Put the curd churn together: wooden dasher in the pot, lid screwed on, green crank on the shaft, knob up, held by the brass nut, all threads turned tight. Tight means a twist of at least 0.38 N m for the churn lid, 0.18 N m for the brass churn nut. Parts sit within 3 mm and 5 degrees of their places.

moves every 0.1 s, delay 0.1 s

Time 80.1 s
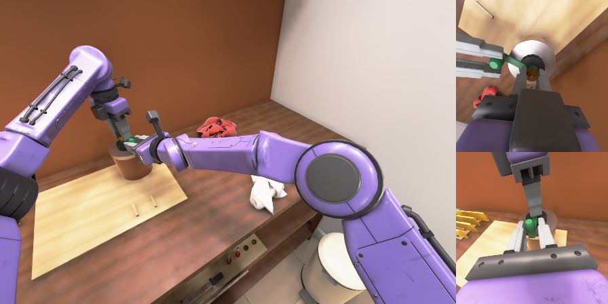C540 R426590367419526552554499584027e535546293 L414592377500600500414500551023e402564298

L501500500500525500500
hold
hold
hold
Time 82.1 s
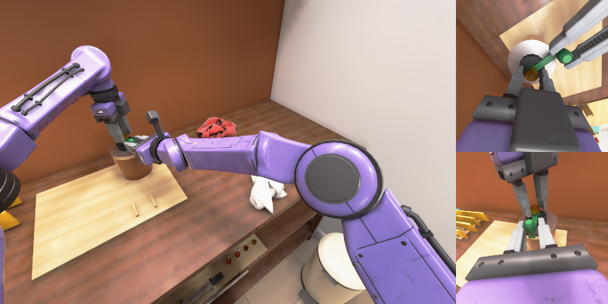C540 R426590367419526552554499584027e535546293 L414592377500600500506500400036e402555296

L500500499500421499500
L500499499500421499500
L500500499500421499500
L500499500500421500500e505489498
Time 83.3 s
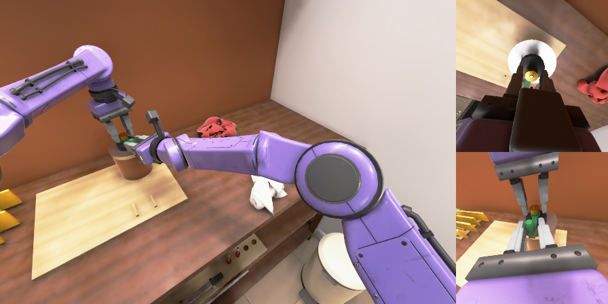C540 R426590367419526552554499584027e535546293 L414592377500600500552500585036e407544294

L500500500500424500500e508491498
L500500499500439500500
L500499500500457500464
L500500499500476500500
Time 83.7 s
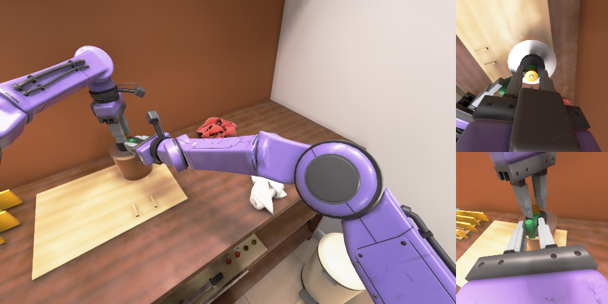C540 R426590367419526552554499584027e534546293 L414592377500600500479500598036e409541293

L500500500
hold
hold
hold
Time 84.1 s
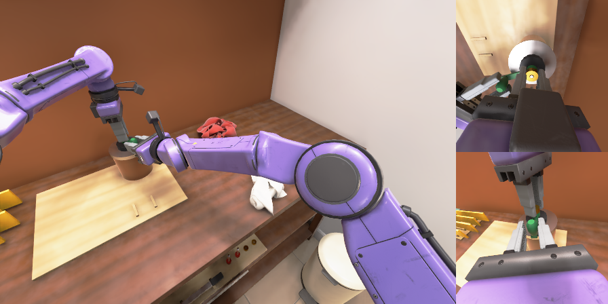C540 R426590367419526552554499584027e535546293 L414592377500600500464500593025e410540293

L501500500500524500500
L501500500500548500500
L500500500500569500500e490510501
L500500500500577500500
L500500500500579500500
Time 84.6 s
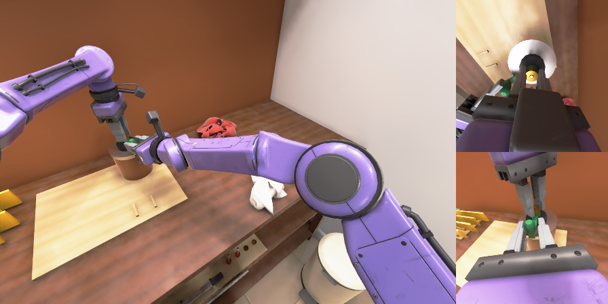C540 R426590367419526552554499584027e535546293 L414592377500600500501500600025e409541293

L500500500500580500500
L500500499500580500500e491513501
L500500500500580500500
L500500500500580500500
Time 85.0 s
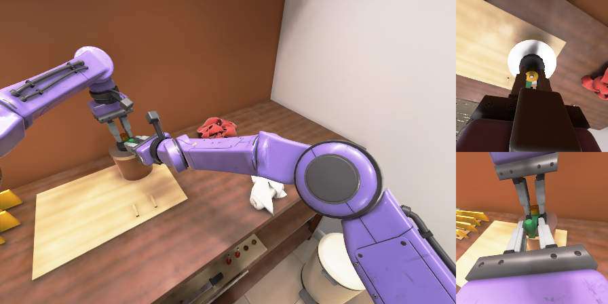C540 R426590367419526552554499584027e535546293 L414592377499600500575500566025e406545294

L500500500500580500500
L500500500500581499500e493513502
L500500500500581499500
L500500500500581499500
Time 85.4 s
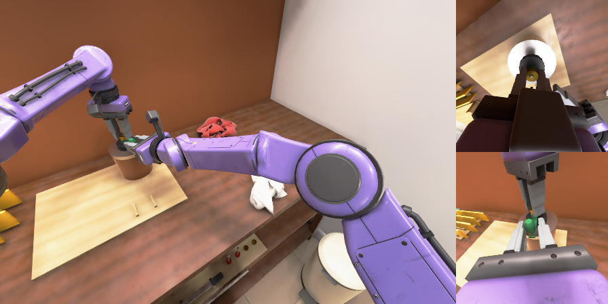C540 R426590367419526552554499584027e535546293 L414592377499600500599501486025e404548294

L500500500500580500500e496512502
L500500499500580500500
L500500499500580500500e496514503
L500500499500580500500
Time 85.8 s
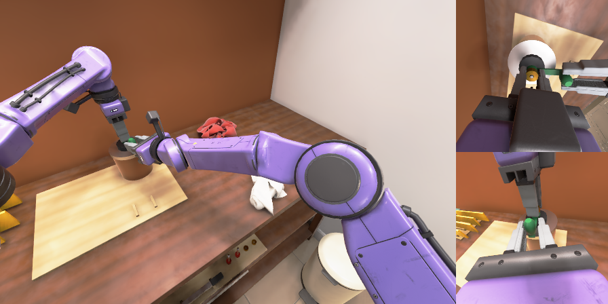C540 R426590367419526552554499584027e535546293 L414592377500600500554500416025e402552295

L500500500500580500500
L500500500500580500500e499514503
L500500500500581500500
L500500500500581500500
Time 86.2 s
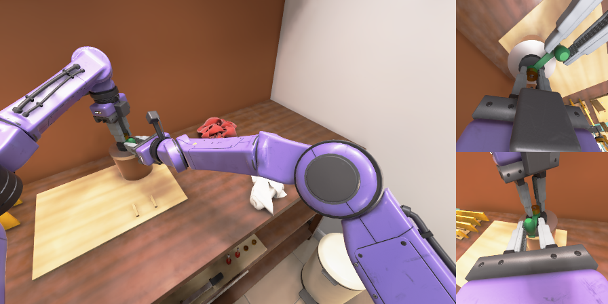C540 R426590367419526552553499584028e535546293 L414593377500600500472500404023e402556296

L500500499500581500500
L500500499500581500500e500513504
L500500499500580500500
L500500499500576500500
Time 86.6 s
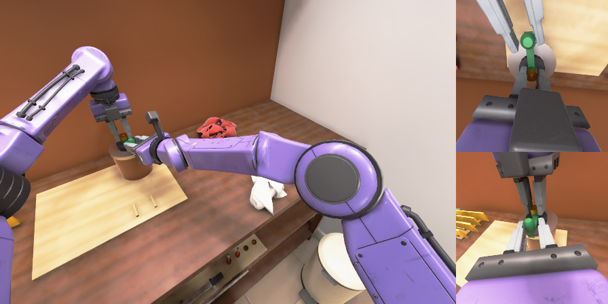C540 R425590367418526552553500585028e535546293 L414592377500600500409500459023e402560297

L499500499500571500500
L499500500500563500500
L500501500500556500500e502511504
L500501500500547500500
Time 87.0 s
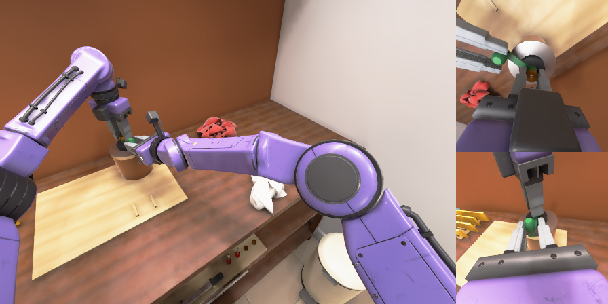C540 R426590367419526552553499585027e535546293 L414592377500600500406500534024e401563298

L500501500500539500500
L501501500500526500500
L502501501500515500500
hold
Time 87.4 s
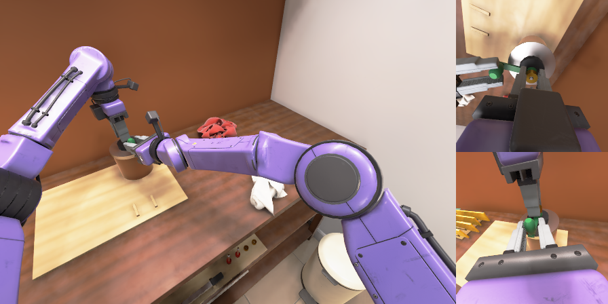C540 R425590367418526552553499585028e535546293 L414592377500600500430500571025e402565299

hold
hold
L502501500
hold
hold
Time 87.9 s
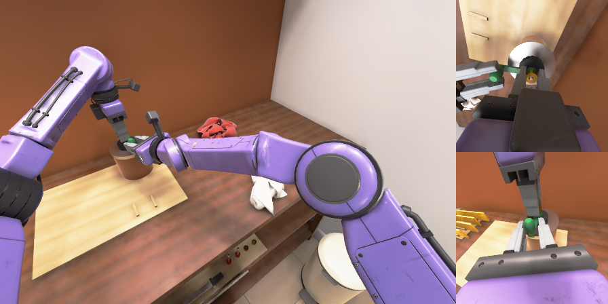C540 R425590367418526552553499585028e535546293 L414592377500600500434500575025e402566299

L502501500499511500500
L502501500499519500500
L502501500499520500500
hold
L502500500
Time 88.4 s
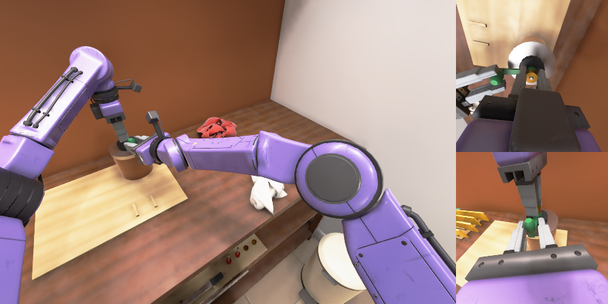C540 R426590367419526552553499585027e535546293 L414592377499600500445500583025e403566299

hold
hold
R499500499 L501500500
R499500499500500500525 L501500500500500499527
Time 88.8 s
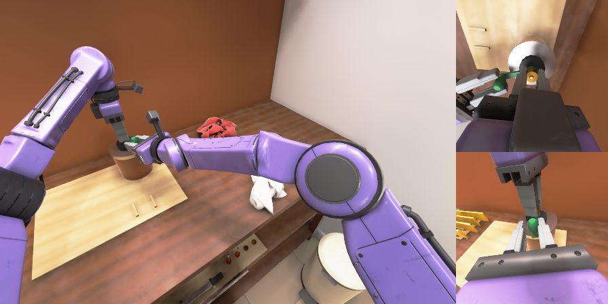C540 R426590367419526552554499584027e535546293 L414592377499600499449500586023e403566299

hold
hold
hold
R501499499 L500499500
R505498498 L500496500
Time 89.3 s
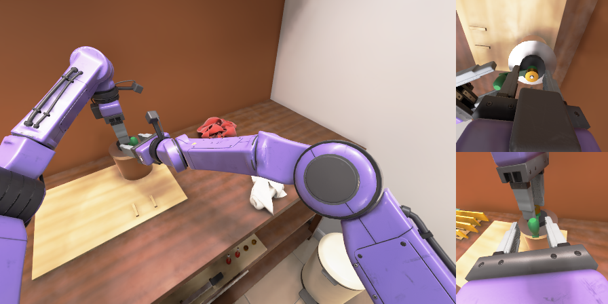C540 R425590367419526552554499584052e534546293 L414592377500600499449501586050e403566299

R510497495 L500491499
R519494489 L501481497
R527491483 L501471494
R533488479 L502463489
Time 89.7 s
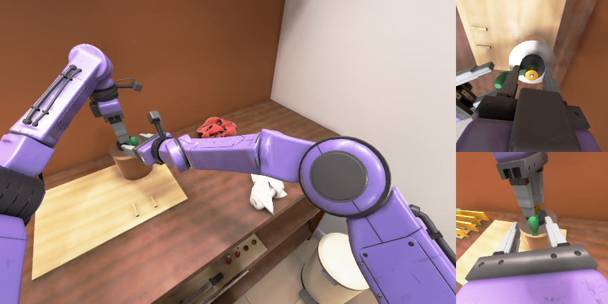C540 R428589366419526552554499584052e536543292 L414590377500600499449501586050e403565299

R534489477 L503459485
R529491481 L503465484
R522493485 L503473486
L501484491
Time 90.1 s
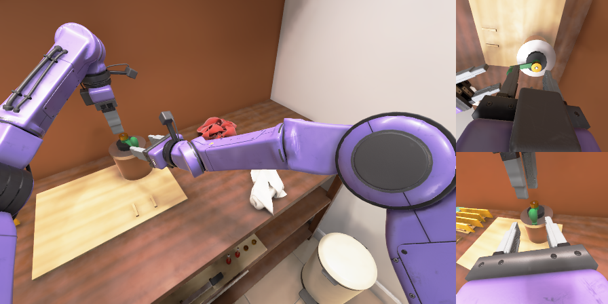C540 R438586360419526552554499584052e543533288 L415579373500600500449500586050e403558298

R506498496 L501492495
L500497498500500500500
hold
hold
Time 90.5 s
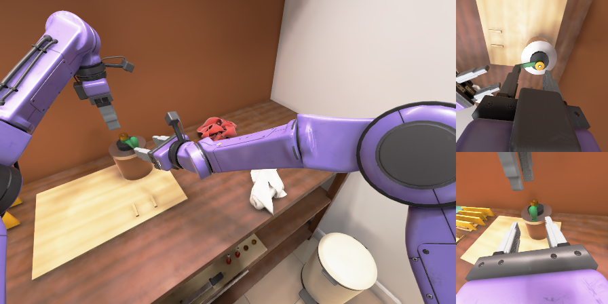C540 R441585357419526552554499584052e546530287 L415575371500600500449500586050e402555296

hold
hold
hold
hold
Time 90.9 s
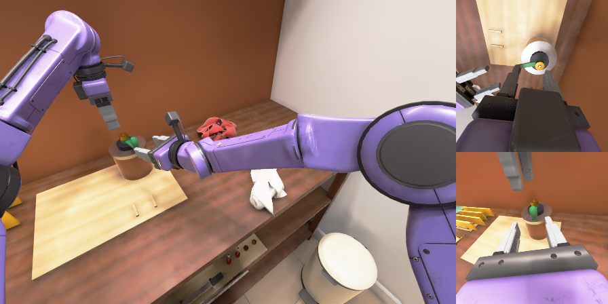C540 R441585357419526552554499584052e546530287 L415575371500600500449500586050e402555296

hold
hold
hold
